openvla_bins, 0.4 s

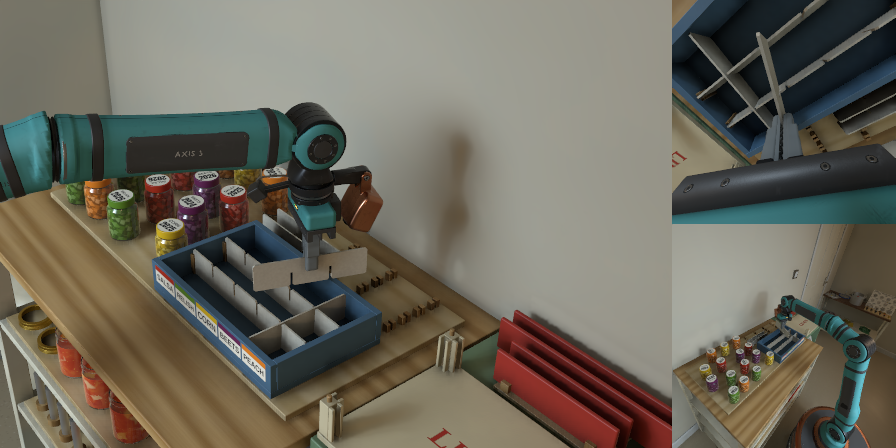R -41 60 1452, -3 85 53, -31 -51 80, 2. Camera 946, 3 -85 -53

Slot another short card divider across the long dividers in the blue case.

94 133 118 129 88 102 0
